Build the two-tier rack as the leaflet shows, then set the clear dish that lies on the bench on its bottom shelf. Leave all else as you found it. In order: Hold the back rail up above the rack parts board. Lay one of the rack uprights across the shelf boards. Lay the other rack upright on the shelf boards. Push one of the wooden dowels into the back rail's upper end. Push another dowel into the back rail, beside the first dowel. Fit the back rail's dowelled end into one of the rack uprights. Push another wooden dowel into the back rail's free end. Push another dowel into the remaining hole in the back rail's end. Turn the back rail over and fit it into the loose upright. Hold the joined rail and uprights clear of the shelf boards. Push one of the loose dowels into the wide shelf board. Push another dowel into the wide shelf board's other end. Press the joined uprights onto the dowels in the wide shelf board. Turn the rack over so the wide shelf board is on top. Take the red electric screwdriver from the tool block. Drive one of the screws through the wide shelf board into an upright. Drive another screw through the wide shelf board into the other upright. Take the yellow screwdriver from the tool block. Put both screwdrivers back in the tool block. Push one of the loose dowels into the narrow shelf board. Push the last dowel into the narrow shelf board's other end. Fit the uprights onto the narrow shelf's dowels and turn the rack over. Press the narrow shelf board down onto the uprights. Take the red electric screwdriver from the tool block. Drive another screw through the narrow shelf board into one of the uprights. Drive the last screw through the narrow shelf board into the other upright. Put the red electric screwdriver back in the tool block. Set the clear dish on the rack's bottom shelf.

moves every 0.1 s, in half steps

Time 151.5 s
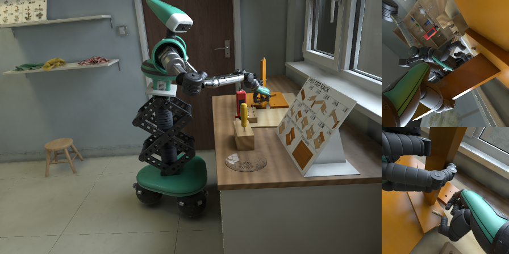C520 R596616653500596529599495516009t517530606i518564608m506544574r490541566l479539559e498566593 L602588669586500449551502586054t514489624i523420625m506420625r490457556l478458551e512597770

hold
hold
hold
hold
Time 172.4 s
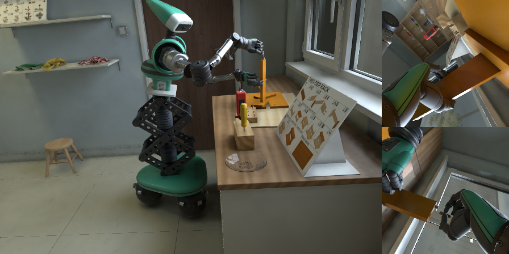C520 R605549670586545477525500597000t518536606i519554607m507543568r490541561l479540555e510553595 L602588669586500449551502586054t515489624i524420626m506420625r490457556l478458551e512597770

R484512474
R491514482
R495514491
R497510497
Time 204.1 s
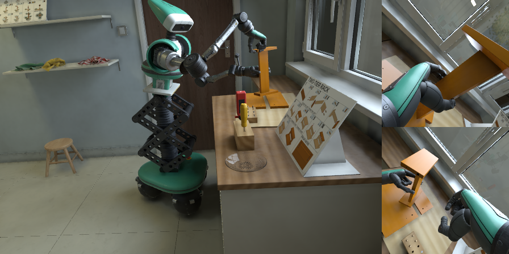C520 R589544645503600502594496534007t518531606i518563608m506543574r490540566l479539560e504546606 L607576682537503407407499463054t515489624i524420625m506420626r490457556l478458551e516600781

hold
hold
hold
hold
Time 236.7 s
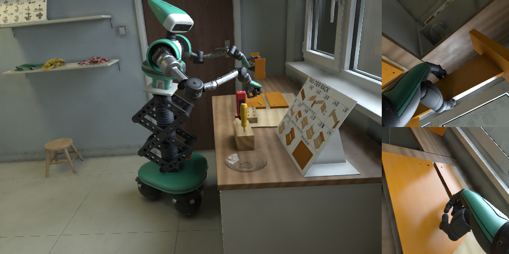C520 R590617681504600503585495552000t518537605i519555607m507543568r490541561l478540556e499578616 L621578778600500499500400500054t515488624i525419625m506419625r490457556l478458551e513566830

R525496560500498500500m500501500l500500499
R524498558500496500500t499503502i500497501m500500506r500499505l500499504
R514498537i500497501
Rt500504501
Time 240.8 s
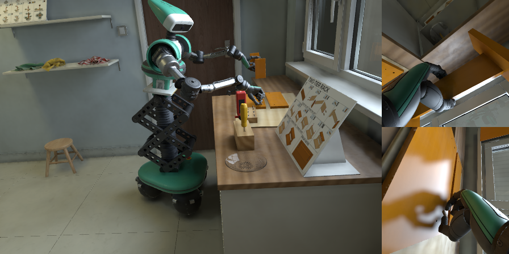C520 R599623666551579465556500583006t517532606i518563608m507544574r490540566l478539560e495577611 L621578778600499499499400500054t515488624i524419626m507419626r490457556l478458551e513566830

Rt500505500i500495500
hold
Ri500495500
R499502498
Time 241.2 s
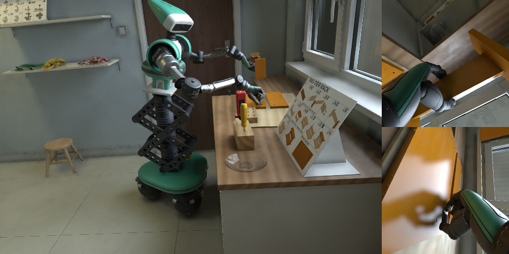C520 R599623666551579465556500583000t517537606i518559608m507544574r490540566l478539560e495577611 L621578778600499499499400500054t515488624i524419626m507419626r490457556l478458551e513566830

Rt500501500i500495500
Rt501502500i501495500
Rt500502500i501494499
R497502497t500498500i500498499
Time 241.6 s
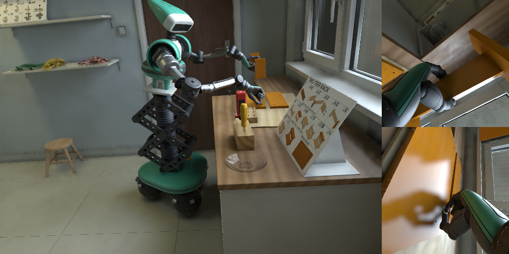C520 R599623666551579465556500583000t517538607i519556609m507544574r490540566l478539560e495577612 L621578778600499499499400500054t515488624i524419626m507419626r490457556l478458551e513566830

Rt500501498i500496497m499500499r500500499l501500499
Rt501503498i501495497m500500497r500500497l501500497
hold
Rm500500497r500500497l500500497
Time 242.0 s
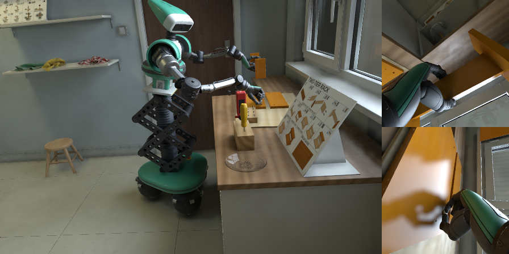C520 R599623666551579465556500583000t517537606i519555608m507544572r490540563l479539557e495577611 L621578778600499499499400500054t515488624i524419626m507419626r490457556l478458551e513566830

Rm500500497r500500497
Rm500500497l500500498
Rm500500497r500500497l501501498
hold
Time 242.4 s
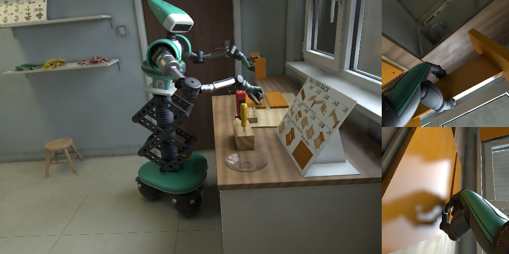C520 R599623666551579465556501583000t517537606i519555608m507544568r490540560l479540555e495577611 L621578778600499499499400500054t515488624i524419626m507419626r490457556l478458551e513566830

Rm500500497r500501498l500501498
hold
R500496500
R499490498m500501499r499501499l500501499
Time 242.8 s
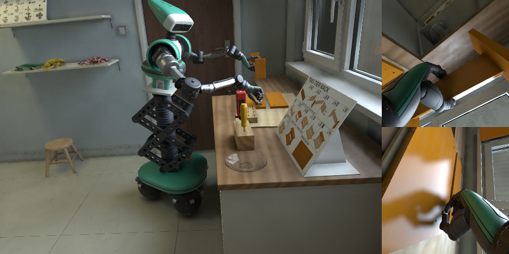C520 R599623666551579465556501583000t518537606i519555608m507544565r491541558l479540553e495576611 L621578778600499499499400500054t515488624i524419626m507419626r490457556l478458551e513566830

R499482498
R499478498t500502499i500498499
R500478500m500499502r500500501l500499501
R500478500r500500502l500499502
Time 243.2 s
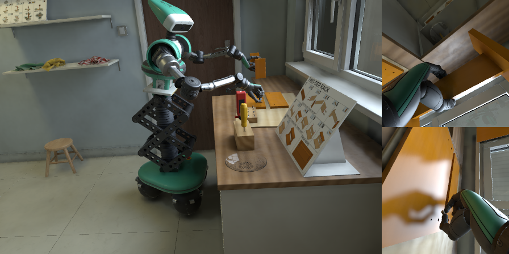C520 R599619666551579465556501583000t518537606i519555608m507544565r490542558l478541553e495575611 L621578778600499499499400500054t515488624i524419626m507419626r490457556l478458551e513566830

R500474500i500497499m500500502
R499470498
R499472498
R498482501
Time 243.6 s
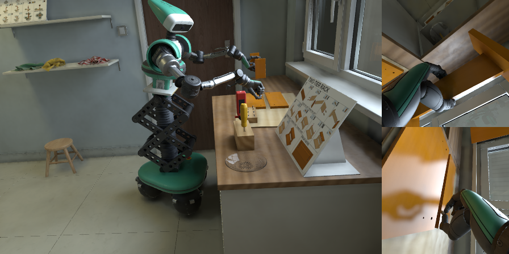C520 R599614666551579465556501583000t518537606i519554608m507544567r490542560l478540554e496573610 L621578778600499499499400500054t515488624i524419626m507419626r490457556l478458551e513566830

hold
hold
hold
R495498494508510504500
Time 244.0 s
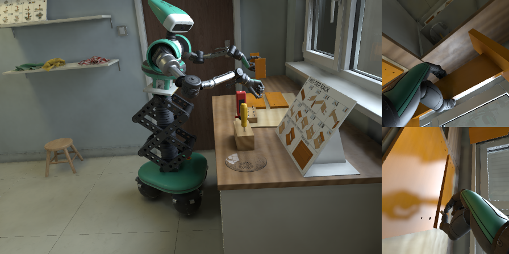C520 R599613666550579465556500583000t518537606i519554608m507544567r490542560l478540554e496573610 L621578778600499499499400500054t515488624i524419626m507419626r490457556l478458551e513566830

R488498489518518506500
R486496486523524510500
R485496484524526511500
R485498484524528511500
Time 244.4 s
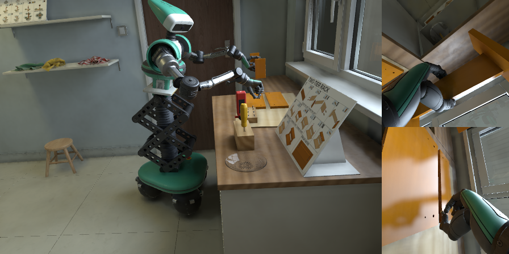C520 R595612663539588472571492570000t518537606i519554608m507544567r490542560l478540554e493574609 L621578778600499499499400500054t515488624i524419626m507419626r490457556l478458551e513566830

R485498484524528511500
R485496484524528511500
R485496484526528510500
R483498483526528510500
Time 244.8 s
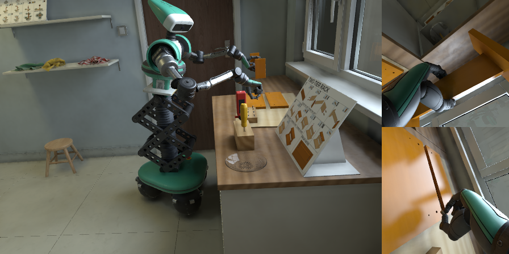C520 R592612660527595482584486552000t518537606i519554608m507544567r490542560l478540554e490575607 L621578778600499499499400500054t515488624i524419626m507419626r490457556l478458551e513566830

R483498483524528511500
R483498483524528511500
R483498483526526513500
R485498481526526513500
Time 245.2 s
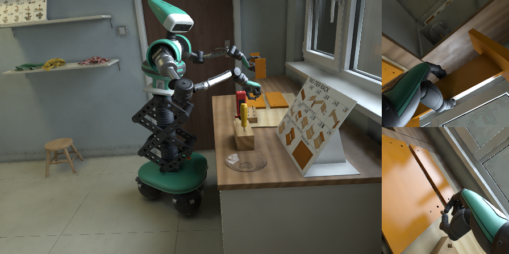C520 R588612657516599496594486531000t518537606i519554608m507544567r490542560l478540554e486576606 L621578778600499499499400500054t515488624i524419626m507419626r490457556l478458551e513566830

R483498483524528511500
R483498483526528510500
R483498483526528510500e480494488
R483498483524528511500
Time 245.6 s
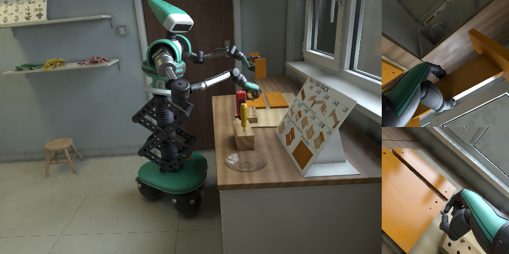C520 R584612654509599513599489508000t518537606i519554608m507544567r490542560l478540554e482576604 L621578778600499499499400500054t515488624i524419626m507419626r490457556l478458551e513566830

R482500484524526511500
R485502484523524510500
R486504486520522509500 Lt501471494i499517497m499517495
R487512487518520509500
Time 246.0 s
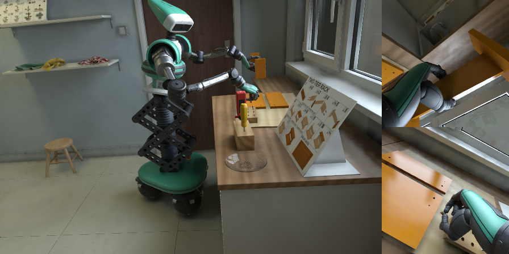C520 R581613652506596527599497490000t518537606i519554608m507544567r490542560l478540554e478575602 L621578778600499499499400500054t515488624i524419625m507419626r490457556l478458551e513566830

R490522490515516506500
R495530494508508504500
R497532497
R497522500500500500500
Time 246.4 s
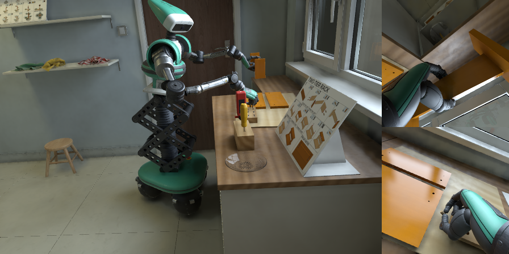C520 R580619651505595532599500484000t518537606i519554608m507544567r490542560l478540554e476577602 L621578778600500499500400500054t515488624i524419625m506419625r490457556l478458551e513566830

hold
hold
hold
hold
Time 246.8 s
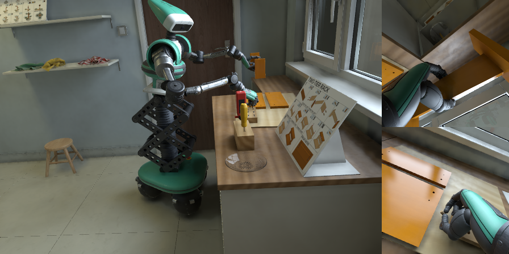C520 R580619651505595532599500484000t518537606i519554608m507544567r490542560l478540554e475577602 L621578778600499499499400500054t515488624i524419625m506419625r490457556l478458551e513566830

hold
hold
R499498496
R498498491
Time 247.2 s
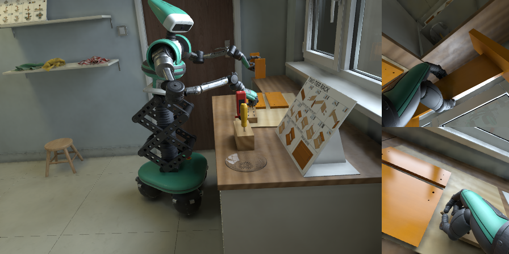C520 R580619650505595532599500484000t518537606i519554608m507544567r490542560l478540554e475577602 L621578778600499499499400500054t515488624i524419625m506419625r490457556l478458551e513566830

R498498488
R497498490
R498496491498500501500
R498494491496500501500
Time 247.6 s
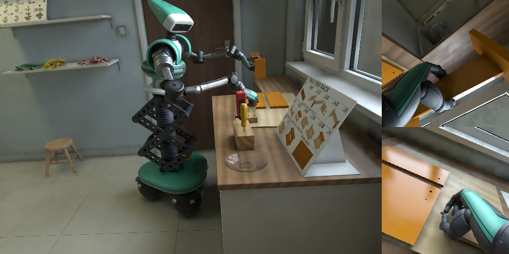C520 R580619648505595531599500484000t518537606i519554608m507544567r490542560l478540554e475576602 L621578778600499499499400500054t515488624i524419625m506419625r490457556l478458551e513566830

R498492491490500500500
R497492493484500503500
R498494494477500503500
R499494496473500504500t500503499m500500501r500499501
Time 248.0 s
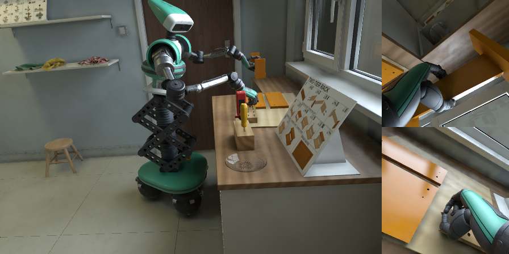C520 R579618646503598518599500484000t518537606i519554608m507544567r490542560l478540554e476575602 L621578778600499499499400500054t515488624i524419625m506419625r490457556l478458551e513566830

R500492497473500504500
R499494498473500504500
R499498498480500503500
R497498500488500502500
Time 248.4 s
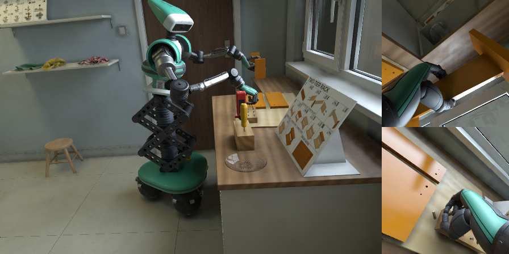C520 R579617645500600502599500484000t518539606i519553608m507544568r490541560l478540554e481576604 L621578778600499499499400500054t515488624i524419625m506419625r490457556l478458551e513566830

Ri500498499
R500500500497500500500
R501500502t500502499i500498499l501500500
R500498503i500497499m500500499r500501499
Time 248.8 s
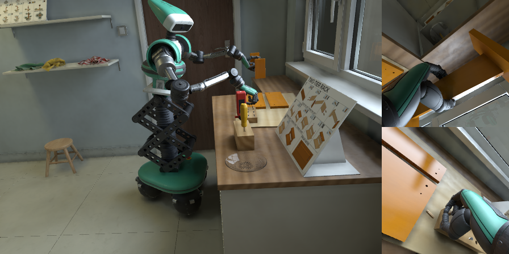C520 R579617645500600500599500484000t518539605i519552607m507544568r490541560l478540554e482576604 L621578778600499499499400500054t515488624i524419625m506419625r490457556l478458551e513566830

Rt500503499l501500499 Lt503471495
Ri501497498m500500498r500501498
R500486497500496500500t500501500i500498499
R501468494500490500500t500501500m499500500r499500500
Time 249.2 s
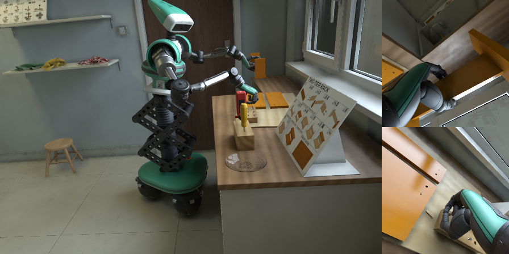C520 R579615645500600500599500486000t517540606i519551607m507544566r490542559l479540553e482576604 L621578778600499499499400500054t515488625i524420625m506419625r490457556l478458551e513566830

R504464492500484500500m500500501r500500501l500500501
R504476489500476500500m500500502
R504486486500474500500r500500501
R504490486500474500500
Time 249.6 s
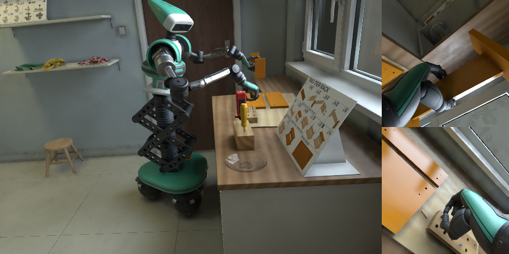C520 R580611642500600500600500503000t517539606i519551608m507544568r490542560l478540554e481572602 L621578778600499499499400500054t515489625i524420625m506419625r490457556l478458551e513566830

R504492489500478500500
R504494492500480500500
R502500493500484500500
R502506493502488499500
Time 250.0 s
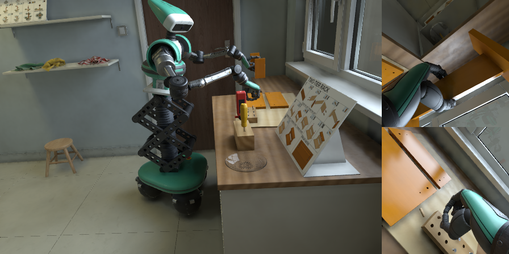C520 R581610641500600499599500517000t517539606i519551608m507544568r490542560l478540554e481571601 L621578778600499499499400500054t515489625i524420625m506419625r490457556l478458551e513566830

hold
R499502498500498500500
hold
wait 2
Rt501500502i500501503m500499502
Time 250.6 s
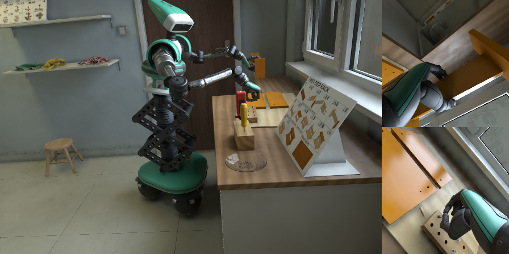C520 R581611640500600500598500518000t517539606i519551608m507544568r490542560l478540554e480571600 L621578778600499499499400500054t515489625i524420625m506419625r490457556l478458551e513566830

Rt501493510i497514514m499499515r500500501 Lt501470494m499516496
Rt499470519i500534519m498511540r500500502l500500501
Rt497457515i501544512m498547552l501499503
Rt498464506i504532502m500556538r500500502l501498503
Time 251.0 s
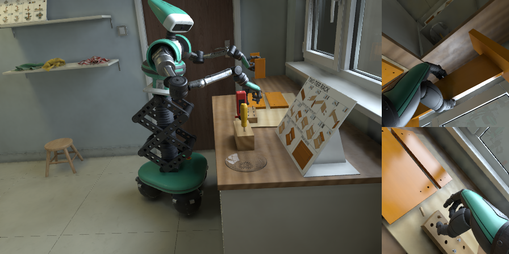C520 R581611640500600500598500518045t517511625i518586628m505557611r490542562l478540556e480571600 L621578778600499499499400500054t515488624i524420625m506419625r490457556l478458551e513566830

Rt499480499i506519497m502543514r500500502l500499504
Rt499489498i504509498m502520501r500500502l500500502
Rm501511500r500500502
Rm500507500l500500501
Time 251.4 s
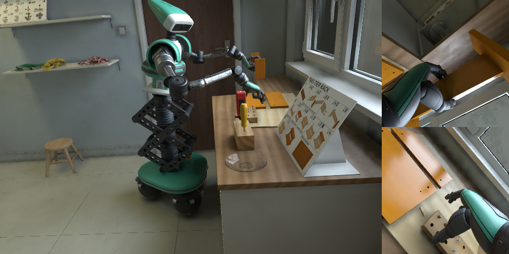C520 R581611640500600500598500518096t515489623i523605624m506603625r490541564l479539559e480571600 L621578778600499499499400500054t515488624i524420625m506419625r490457556l478458551e513566830

Rt500506501i500497501m500495500r500499502
Rt500513501i500492501m500489500
Rt500515501i501488501m500489500
Rt500512500m500489500l501500500
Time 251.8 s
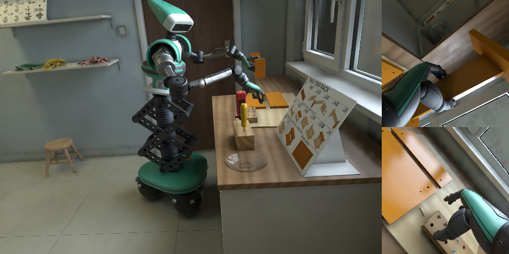C520 R581611640500600500598500518080t515501624i523596627m506595626r490540566l478539560e480571600 L621578778600499499499400500054t515488624i524420625m506419625r490457556l478458551e513566830

Rt500512500i500496498m500488500
Rt500514500i500494499m500488500
Rt500513500i500490500m500488500
Rt500510500i500489500m500488500
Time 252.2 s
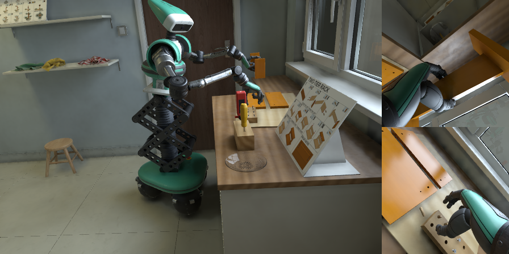C520 R581611640500600500598500518052t515517625i524586626m506580626r490540566l479539560e480571600 L621578778600499499499400500054t515488624i524420625m506419625r490457556l478458551e513566830

Rt500509500i500489500m500487500
Rt500509500i500489500m500489500
Rt500504500i500488500m500494500
Rt500503500i500494500m500497500
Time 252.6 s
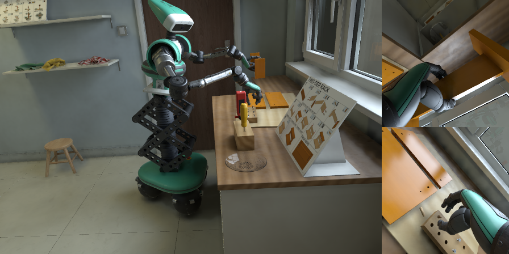C520 R581611640500600500598500518027t515526625i524571626m506566626r490540566l479539560e480571600 L621578778600499499499400500054t515488624i524420625m506419625r490457556l478458551e513566830

Rt500502500i500493500
Rt500505499i500497499m500497499r500500499l500500499
Rt501514496i499493498m500493497r500500497l500500498
Rt500501500i500499500m500500499r500499500l500501500
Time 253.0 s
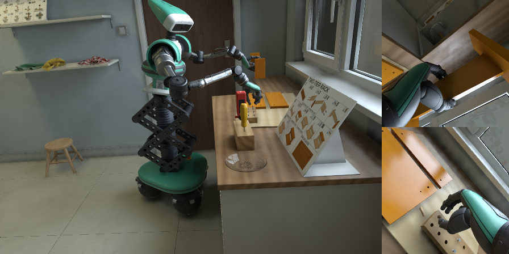C520 R581611640500600500598500518015t515533623i523564625m506562624r490540565l479539559e480571600 L621578778600499499499400500054t515488624i524420625m506419625r490457556l478458551e513566830

Rt500496501m500503501r500500501l500500501
hold
hold
R499508498
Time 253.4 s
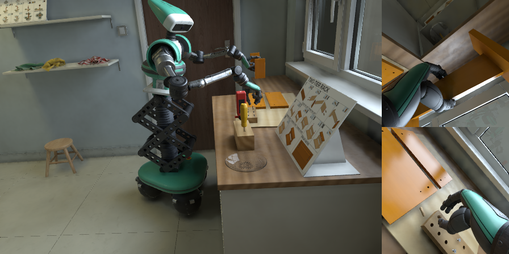C520 R581611640500600500598500518021t515529624i524565626m506565625r490540566l478539560e480571600 L621578778600499499499400500054t515488624i524420625m506419625r490457556l478458551e513566830

R499516498501498502500
R499518498
R500516500
R500512500
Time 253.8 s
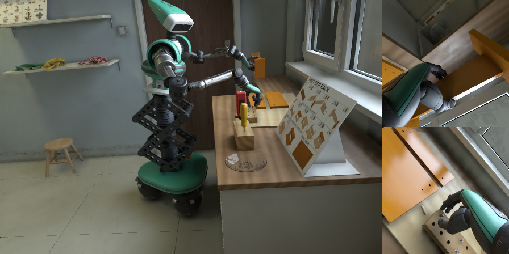C520 R581615640499600500598501519021t515529624i524565626m506565625r490540566l478539560e480572601 L621578778600499499499400500054t515488624i524420625m506419625r490457556l478458551e513566830

R500506500
R500502500
R498502501
Rt500503500i500497500m500497500
Rt500505500i500495500m500495500
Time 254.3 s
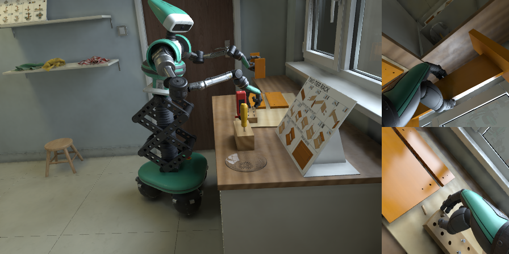C520 R581616640500600500598500519020t515530624i524564626m506564625r490540566l478539560e480572601 L621578778600499499499400500054t515488624i524420625m506419625r490457556l478458551e513566830

R499502498i500494500m500495500
Rt500504500i500494500m500495500
Rt500504500i500494500m500495500
R497502500500500500500t500504500i500493500m500495500
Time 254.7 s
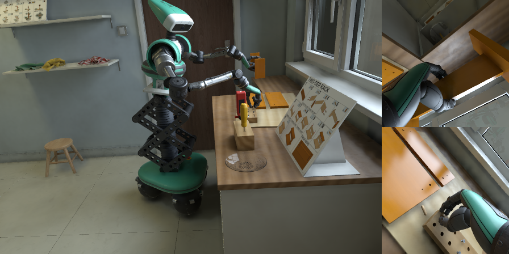C520 R582615640500600500598500519008t515535624i524558626m506557626r490540566l478539560e480572601 L621578778600499499499400500054t515488624i524420625m506419625r490457556l478458551e513566830

Rt500504500i500493499m500494500
Rt500504500i500494499m500495500
hold
Rt500504499i499497499m500499499r500500499l500500499
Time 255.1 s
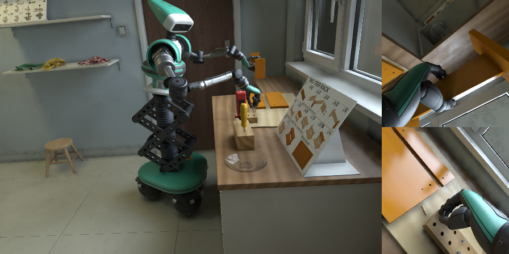C520 R581615640500600500598500519000t515538625i525552626m506552626r490540566l478539560e480572601 L621578778600499499499400500054t515488624i524420625m506419625r490457556l478458551e513566830

Rt500507497i498496498m500497497r500500497l501500497
Rm500497498
Rt501508498i499495499m500496499r500500497l501501497
Rr500500497
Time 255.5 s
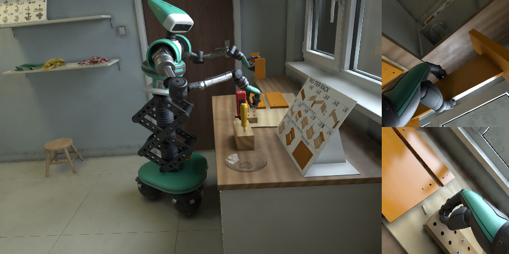C520 R581616640500600500598500519000t515539624i524551625m507552625r490540563l479539557e480572601 L621578778600499499499400500054t515488624i524420625m506419625r490457556l478458551e513566830

Rr500500497l500500498
Rm499496498r500500497l500500498
hold
R499502498499502498500r500501498l500501498
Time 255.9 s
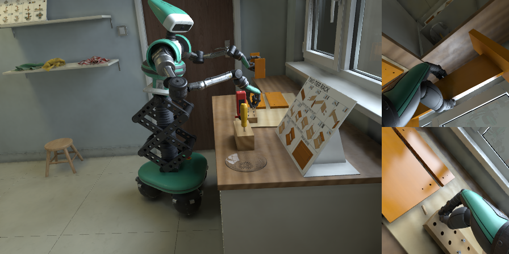C520 R581616640500600500598500519000t515540624i524549625m506551625r490540559l479540554e480572601 L621578778600499499499400500054t515488624i524420625m506419625r490457556l478458551e513566830

R500498500
R500494500
R500492500t500506498i499497499m500497499r500501499l500501499
R500490500t500504499i499500500
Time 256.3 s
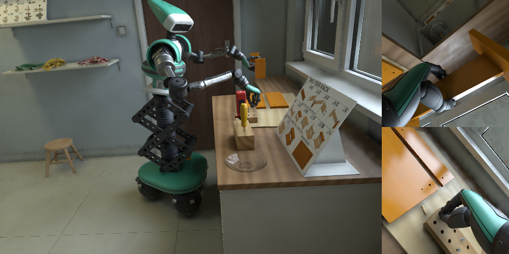C520 R581615640500600500598500518000t515543624i524548625m506549624r490541558l478541553e480572601 L621578777600500499500400500054t515488624i524420625m506419625r490457556l478458551e513566830

Rt500502500m500499500r500501500l500500501
Rr500500501
Rt501501499i500500499r500500502l501499502
Rt501501499m501500500r500499503l501499502
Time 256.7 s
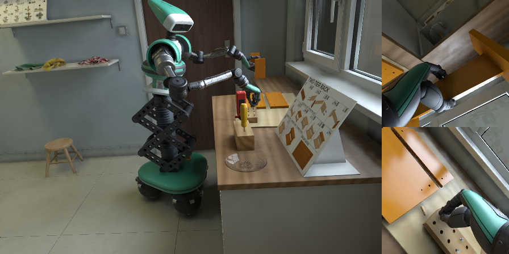C520 R581614640500600500598500518000t515542624i523549625m506549625r490542559l478541554e480572601 L621578778600499499499400500054t515488624i524420625m506419625r490457556l478458551e513566830

Rt501503499m500499500l501499502
Rt501506498i500499499m500499499l500500501 Li498517497m501516496
Rm500498499r499501499l500500499
hold
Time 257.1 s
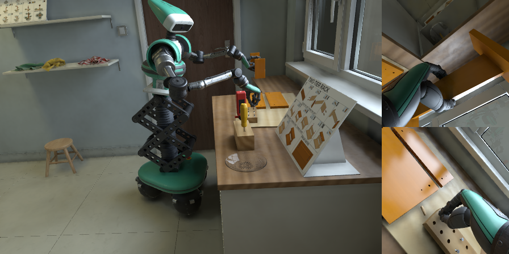C520 R581614640500600500598500518000t515542624i523548625m506549625r490541561l479540555e480572601 L621578778600499499499400500054t515488624i523420625m507419625r490457556l478458551e513566830

Rt501503499i500501500m500499500
hold
Rt500503499i500502500m499500500r500500501l500500501
R499496498t500502499i501505501m500501500r500499501
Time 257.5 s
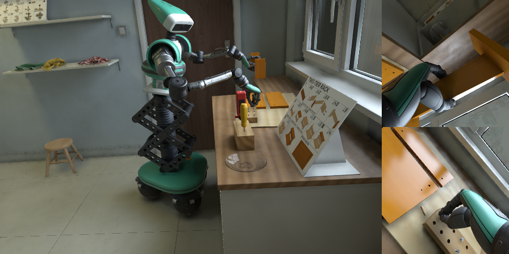C520 R581614640500600500598500518000t514541624i523548625m506549625r490542560l478540554e480572601 L621578778600499499499400500054t515488624i523420625m507419625r490457556l478458551e513566830

R499490498501500502500t500497500i502509502m500506500r500500502l500500502
R499484498t500492500i502511501m500510501r500500502l501499504
R500484500t500491500i500507499m500510500r500500502l501499504
R498488501t500494500i500508499m500506500r500500502
